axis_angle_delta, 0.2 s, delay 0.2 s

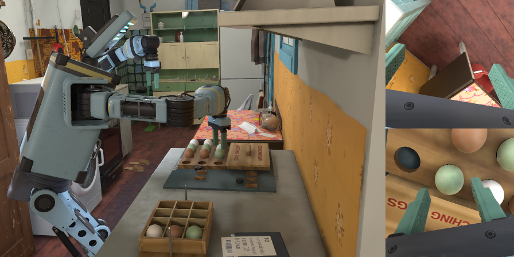R 554 -294 83, 0 -1 -100, -1 100 -1, 54. L 430 169 295, 0 0 -100, 0 100 0, 110. Base. Camera -148 -1580 540, 40 88 -25, 91 -42 -3

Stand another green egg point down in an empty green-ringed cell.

right position: 0.1 -0.1 -2.9
left position: 0.0 0.0 0.0
base: 0.0 0.0 0.0
